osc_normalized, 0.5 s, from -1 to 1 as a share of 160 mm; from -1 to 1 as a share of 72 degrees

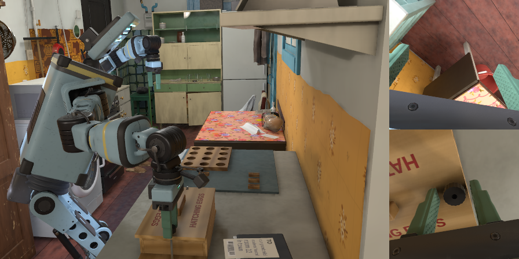R 115 -837 95, -1 0 -100, -59 -81 0, 41. L 430 168 295, 0 0 -100, 0 100 0, 110. Base. Camera -148 -1580 540, 40 88 -25, 91 -42 -3

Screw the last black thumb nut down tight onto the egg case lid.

[0.036, 0.060, 0.161, 0.000, 0.000, 0.076, 0.26, 0.000, 0.000, 0.000, 0.000, 0.000, 0.000, -1.00, 0.000, 0.000, 0.000]
